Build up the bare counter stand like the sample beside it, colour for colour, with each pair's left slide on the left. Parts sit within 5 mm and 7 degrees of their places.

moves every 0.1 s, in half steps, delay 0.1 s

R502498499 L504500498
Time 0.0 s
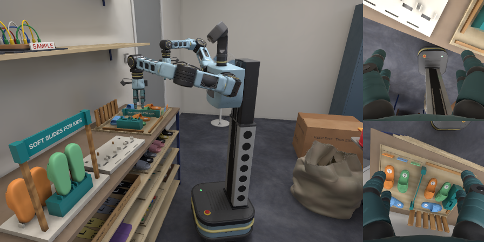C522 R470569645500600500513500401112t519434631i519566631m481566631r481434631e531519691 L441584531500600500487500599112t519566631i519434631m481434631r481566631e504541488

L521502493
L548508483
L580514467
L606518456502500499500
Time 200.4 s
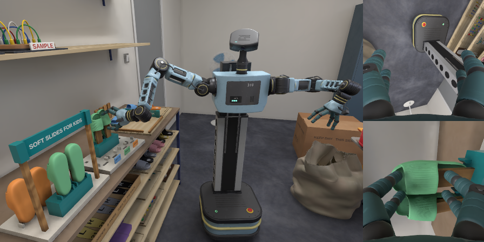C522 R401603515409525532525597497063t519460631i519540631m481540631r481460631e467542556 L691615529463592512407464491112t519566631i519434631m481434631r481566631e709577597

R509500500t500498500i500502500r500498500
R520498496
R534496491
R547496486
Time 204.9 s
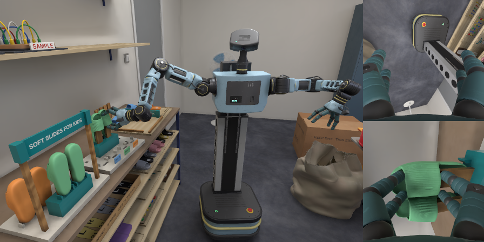C522 R401603515408526531526597497053t519465631i519533631m481533631r481464631e466542556 L691615529463592512407464491112t519566631i519434631m481434631r481566631e709577597

R497500504500500496500
R495498503
R495500503499502494500
R493500504499502494500
R493500504499502494500
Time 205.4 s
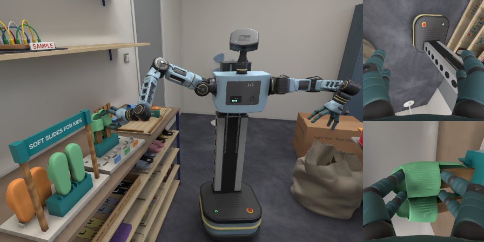C522 R400603515409527531528596497052t519465631i519533631m481533631r481464631e467542557 L691615529463592512407464491112t519566631i519434631m481434631r481566631e709577597

hold
hold
R499500503499500498500
hold
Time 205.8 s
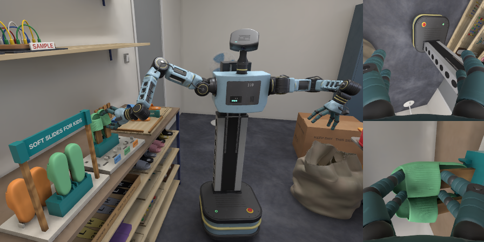C522 R399603516410529532530595496052t519465631i519533631m481533631r481464631e467541557 L691615529463592512407464491112t519566631i519434631m481434631r481566631e709577597

R499502503
hold
R499500503
R500500504497500499500
R500500504496500500500
R501498506496500500500
R503498505496500502500
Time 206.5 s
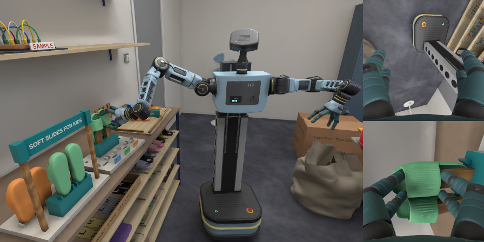C522 R399602516410530531530595494052t519465631i519533631m481533631r481464631e467541558 L691615529463592512407464491112t519566631i519434631m481434631r481566631e709577597

R505500504497500504500
R505500502500500504500
R507500501501500506500
R506500499503500505500
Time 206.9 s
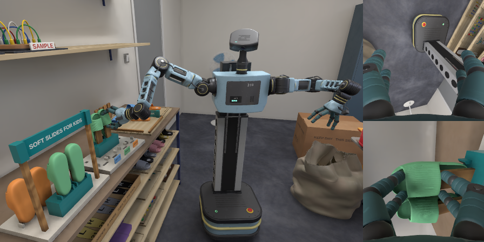C522 R400602516409529531528596493052t519465631i519534631m481533631r481464631e467541558 L691615529463592512407464491112t519566631i519434631m481434631r481566631e709577597

R504500498504500503500
R501500497504500500500
R499498498504500498500
R499498498504500498500
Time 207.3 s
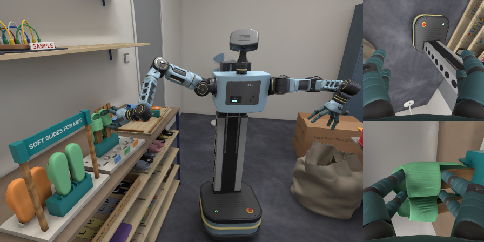C522 R400603516409526531526596496052t519465631i519534631m481533631r481465631e467542557 L691615529463592512407464491112t519566631i519434631m481434631r481566631e709577597

hold
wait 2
Ri500497500m500498500r500504500
Rt500501500i500499500m500499500r500501500
Rt500499500i500501500m500501500r500499500
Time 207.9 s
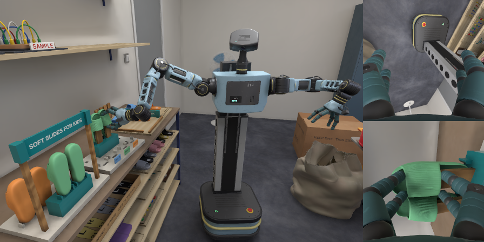C522 R400603515409526532527596497053t519465631i519534631m481534631r481465631e467542557 L691615529463592512407464491112t519566631i519434631m481434631r481566631e709577597

R503500501t500496500i500503500m500503500r500497500
Rt500499500i500501500m500501500r500499500
Rt500497500i500502500m500502500r500497500
R503498501t500497500i500504500m500504500r500497500
hold
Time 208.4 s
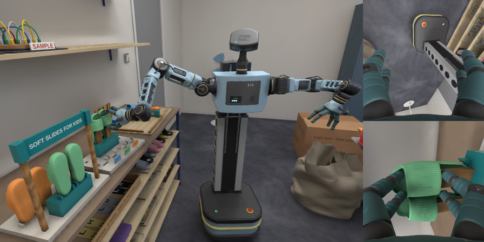C522 R400603515409526532527596497058t519462631i519536631m481536631r481462631e467542557 L691615529463592512407464491112t519566631i519434631m481434631r481566631e709577597

hold
Rm500502500
hold
R501500502
R503500501
R505500502
R509498500t500498500i500502500m500502500r500498500
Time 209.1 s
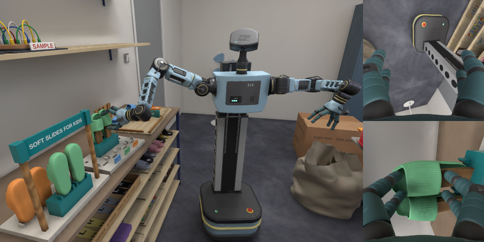C522 R401603515409526532527596497063t519460631i519540631m481540631r481460631e467542557 L691615529463592512407464491112t519566631i519434631m481434631r481566631e709577597

R519498497
R530496493i500502500m500502500r500498500
R547496486e504494491
R555496484
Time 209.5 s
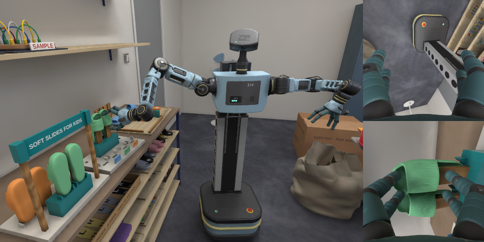C522 R404602514409526532527596497066t519458631i519541631m481541631r481459631e467542556 L691615529463592512407464491112t519566631i519434631m481434631r481566631e709577597

R543496488
R524498494
hold
hold
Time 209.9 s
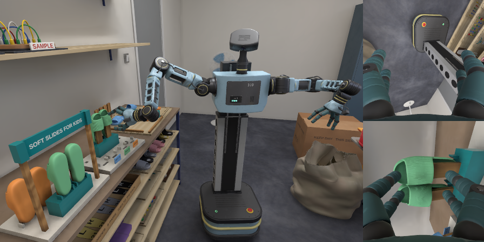C522 R411602512409526532527596497067t519458631i519541631m481541631r481459631e467541555 L691615529463592512407464491112t519566631i519434631m481434631r481566631e709577597

R501500502
hold
R496500489496500502500
R486502467492500502500
R472504461490500503500
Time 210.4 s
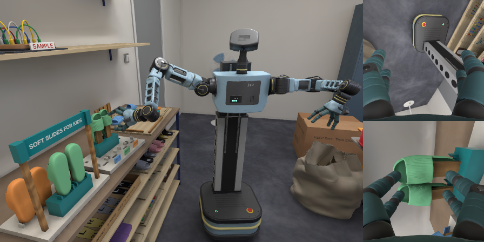C522 R410602510409526531526596495067t519458631i519541631m481541631r481459631e467543554 L691615529463592512407464491112t519566631i519434631m481434631r481566631e709577597

R458504473
R450502493495498503500
R454500507
R463498511
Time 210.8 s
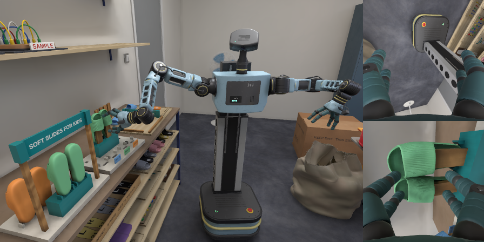C522 R403603506408526530525597492067t519458631i519541631m481541631r481459631e465546553 L691615528463592512407464491112t519566631i519434631m481434631r481566631e709577597

R476498511
R485498506500500500500
R489500506
R491500505
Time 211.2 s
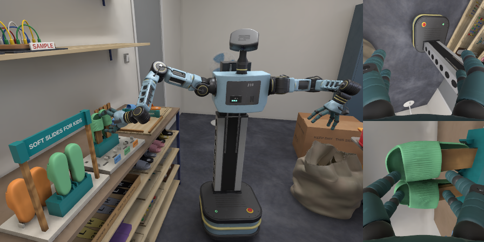C522 R400603507408526530525597492067t519458631i519541631m481541631r481459631e465546553 L691615529463592512407464491112t519566631i519434631m481434631r481566631e709577597

R491500505
R493498504
hold
hold
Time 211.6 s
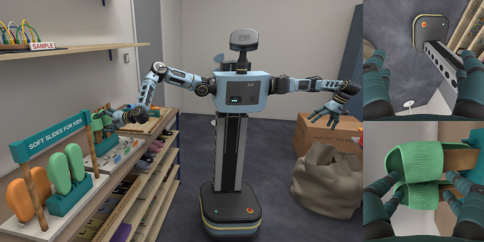C522 R398603508408526530525597492067t519458631i519541631m481541631r481459631e465547553 L691615529463592512407464491112t519566631i519434631m481434631r481566631e709577597

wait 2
R500500500
hold
R501500497
R502498499
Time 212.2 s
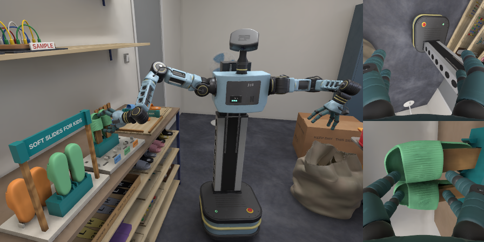C522 R398603508408526530525597492067t519458631i519541631m481541631r481459631e465547553 L691615529463592512407464491112t519566631i519434631m481434631r481566631e709577597

hold
R503498501
R504498500
hold
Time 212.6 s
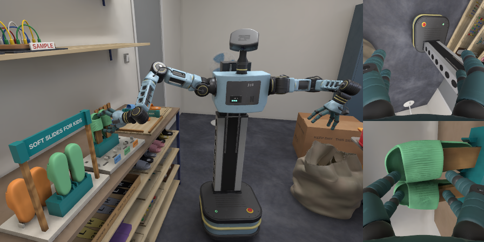C522 R398603507408526530525597492067t519458631i519541631m481541631r481459631e465547553 L691615529463592512407464491112t519566631i519434631m481434631r481566631e709577597

R505500502
R505500502
R509498500
R519498497
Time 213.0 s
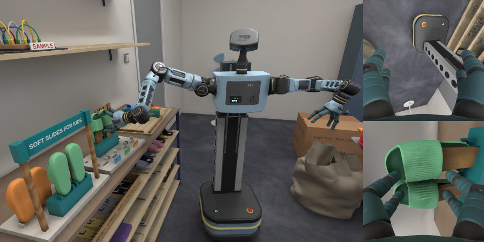C522 R399603507408526530525597492067t519458631i519541631m481541631r481459631e465547553 L691615528463592512407464491112t519566631i519434631m481434631r481566631e709577597

R532498492
R547498486
R553500485
R542500489
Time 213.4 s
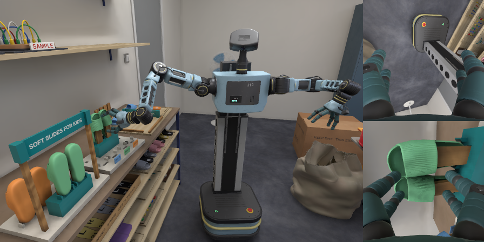C522 R405603505408526530525597492067t519458631i519541631m481541631r481459631e465547552 L691615529463592512407464491112t519566631i519434631m481434631r481566631e709577597

hold
hold
hold
hold
R507468501t500513500i500488500m500488500r500512500
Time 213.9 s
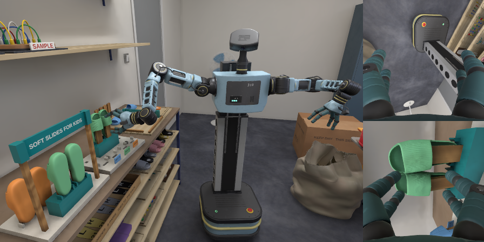C522 R409603504408526530525597492067t519458631i519541631m481541631r481459631e465547551 L691615528463592512407464491112t519566631i519434631m481434631r481566631e709577597

R513436499
R520400498t500512500i500488500m500488500r500512500
R524378498t500512500i500488500m500488500r500512500
R526366497t500511500i500488500m500488500r500512500e532434526
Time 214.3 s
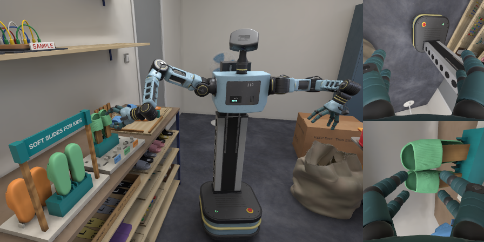C522 R410595503408526530525596492045t519470631i519531631m481531631r481469631e467543553 L691615528463592512407464491112t519566631i519434631m481434631r481566631e709577597

R526364497t500503500i500495499m500495499r500505500e535438522
R523380496t500512496i500480493m500480493r500519494
R520400498t500503500i500494499m500494499r500505499
R512436500t500514496i500480493m500480493r500520493
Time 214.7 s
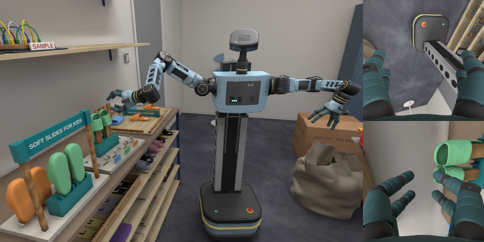C522 R415571502408526530525596492018t519482629i519516629m481516629r481483629e473531558 L691615529463592512407464491112t519566631i519434631m481434631r481566631e709577597

Rt500498502i500505503m500505503r500496503
hold
hold
Rt500497501
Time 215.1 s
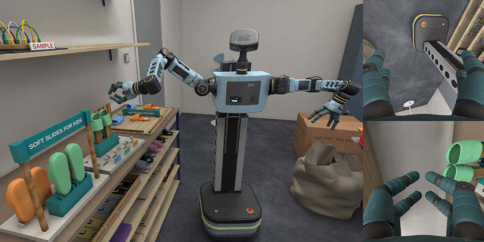C522 R416565502408526530525596492015t519483631i519515630m481515630r481485630e474530559 L691615529463592512407464491112t519566631i519434631m481434631r481566631e709577597

hold
Rr500499500 B499498497
B497492487
B494484472
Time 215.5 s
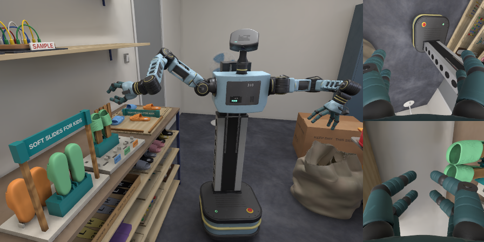C522 R416565503408526530525597492020t519482631i519518631m481518631r481482631e474530559 L691615528463592512407464491112t519566631i519434631m481434631r481566631e709577597

B491477457
B488470445
B485464436
B483461430
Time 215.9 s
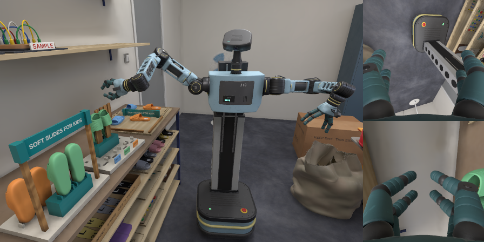C522 R395565531413526543523597489020t519482631i519518631m481518631r481482631e458530583 L671615518465592518407464504112t519566631i519434631m481434631r481566631e696577582

B482460426
B483460426
B484461429
B485465436
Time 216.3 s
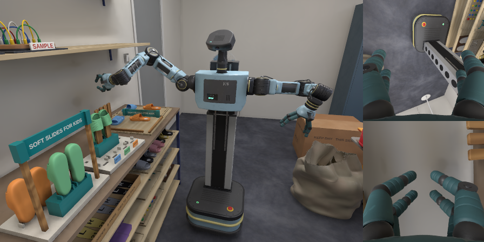C522 R373565576423526558521597484020t519482631i519518631m481518631r481482631e446529610 L641615510469592524409464522112t519566631i519434631m481434631r481566631e681577570

B487470445
B490476457
R508494498 B494483470
B497492485
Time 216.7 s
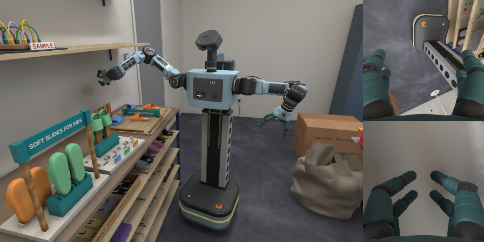C522 R360566617434526570518596481020t519482631i519518631m481518631r481482631e439530639 L614615508474592528414464536112t519566631i519434631m481434631r481566631e663577559

hold
hold
hold
hold
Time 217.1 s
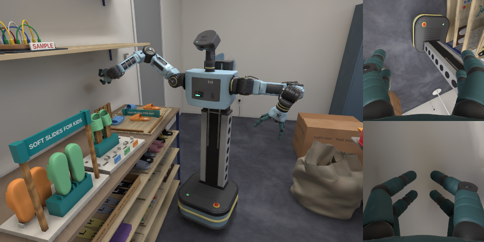C522 R360565623436526572517597481020t519482631i519518631m481518631r481482631e438530643 L611615507474592529415464539112t519566631i519434631m481434631r481566631e661577558

hold
R501506511488492491500
R504510516476482481500
R506520528463472470500
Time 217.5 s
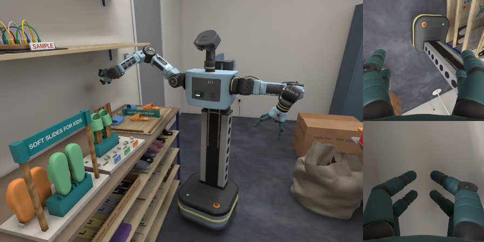C522 R359566623435530570520595478020t519482631i519518631m481518631r481482631e439530647 L611615508474592529415464539112t519566631i519434631m481434631r481566631e661577558

R508530539453464464500
R507542546449460462500
R508550548447458461500
R506556549447458461500
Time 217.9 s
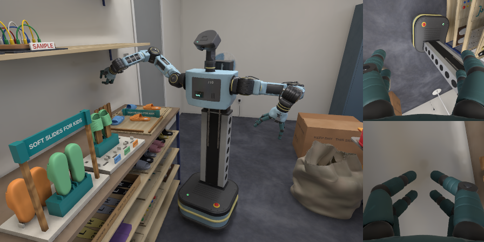C522 R360571628432555549541584464020t519482631i519518631m481518631r481482631e446533660 L611615508474592529415464539112t519566631i519434631m481434631r481566631e661577558

R505558547446458459500
R505562547445456462500
R504566545445456462500
R503572546445456462500
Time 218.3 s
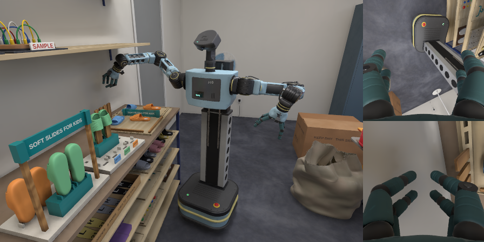C522 R361583636442581507571554455020t519482631i519518631m481519631r481482631e456544677 L611615508474592529415464539112t519566631i519434631m481434631r481566631e661577558

R503580542446456464500
R499590535446456464500
R498600526445456466500
R496612514448458467500
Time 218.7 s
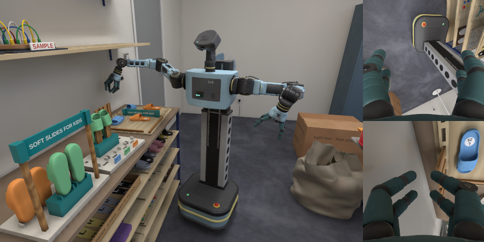C522 R362597642464588468590523463020t519482631i519518631m481519631r481482631e454558680 L611615508474592529415464539112t519566631i519434631m481434631r481566631e661577558

R495618498453462473500
R495604482467472482500
R494580473481484490500
R496548477
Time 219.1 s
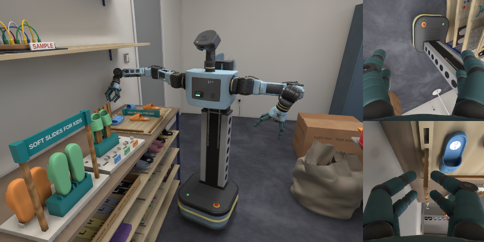C522 R361615641486579441598501479020t519482631i519518631m481519631r481482631e445569676 L611615508474592529415464539112t519566631i519434631m481434631r481566631e661577558

R499522487
hold
hold
hold
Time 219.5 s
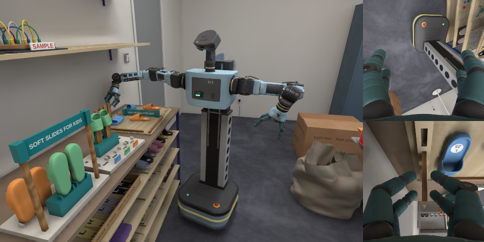C522 R361619639488578439598500481020t519482631i519518631m481519631r481482631e444569675 L611615508474592529415464539112t519566631i519434631m481434631r481566631e661577558

hold
hold
R501498497
hold
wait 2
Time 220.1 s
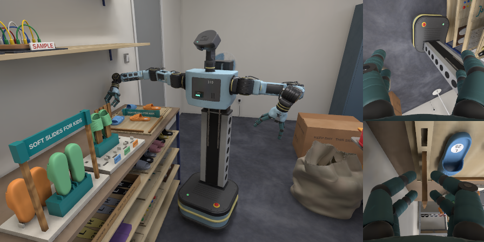C522 R361619638488578439598500481020t519482631i519518631m481519631r481482631e444569675 L611615508474592529415464539112t519566631i519434631m481434631r481566631e661577558

hold
R501514486e500510500
R500528470
R498542460
R496546459
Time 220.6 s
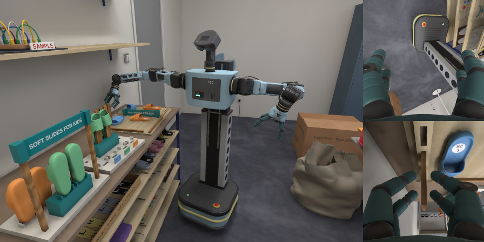C522 R361622636488578439598500481020t519482631i519518631m481519631r481482631e443570674 L611615508474592529415464539112t519566631i519434631m481434631r481566631e661578558

R495540466
R496532472
R499520485
hold
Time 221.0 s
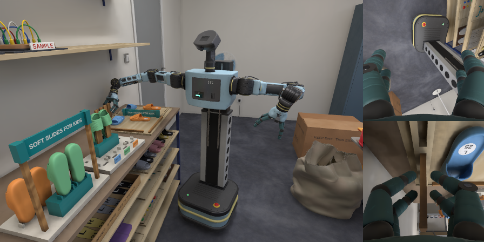C522 R360629630488578439598500481020t519482631i519518631m481519631r481482631e441572673 L611615508474592529415464539112t519566631i519434631m481434631r481566631e661578558

hold
Rt500505500i500495500m500495500r500506500
hold
Rt500505500i500495500m500495500
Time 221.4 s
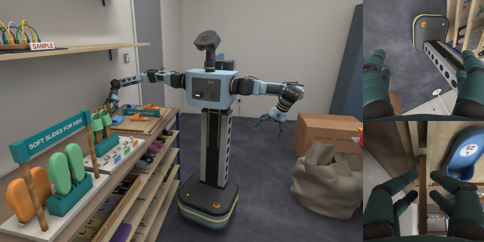C522 R360630630488578439598500481014t519485631i519516631m481516631r481485631e441572672 L611615508474592529415464539112t519566631i519434631m481434631r481566631e661578558

Rt500505500i500495500m500495500r500506500
Rt500505500i500495500m500495500r500506500
Rt500505500i500495500m500495500
Rt500505497i500491496m500491496r500509496
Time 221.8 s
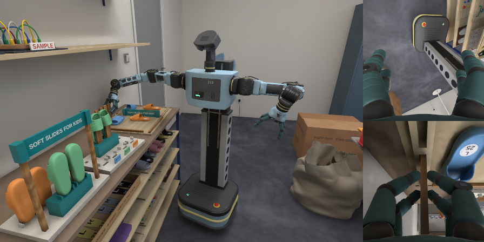C522 R360630630488578439598500481007t519489632i519512632m481513632r481489632e441572672 L611615508474592529415464539112t519566631i519434631m481434631r481566631e661578558

Rt500516492i500475486m500475486r500524486
Rt500525484i500463473m500462473r500537472
Rt500527482i500461469m500460469r500539468
R502496499t500526483i500462470r500539469
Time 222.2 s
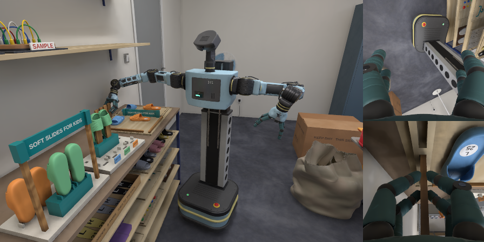C522 R360630630488578439598500481003t519491630i519510631m481511631r481491631e441572672 L611615508474592529415464539112t519566631i519434631m481434631r481566631e661578558

R502478499r500538470
R504460500t500525484
R524442494
R547432486e543484536
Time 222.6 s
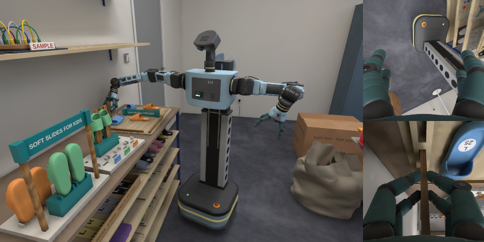C522 R360626629488579439598500481003t519491630i519510631m481510631r481491631e442571673 L611615508474592529415464539112t519566631i519434631m481434631r481566631e661578558

R577434467e563478548
R601440451e574478551
R613450436e572476545
R613454424e565476535
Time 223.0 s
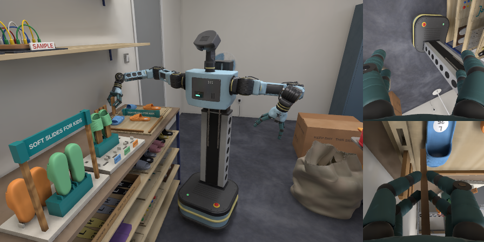C522 R373616624487579440598501480003t519491630i519510631m481510631r481491631e450568680 L611615508474592529415464539112t519566631i519434631m481434631r481566631e661578558

R609460413e556476526
R603464405e538476516
R599470398e525476509
R594472393e509476500
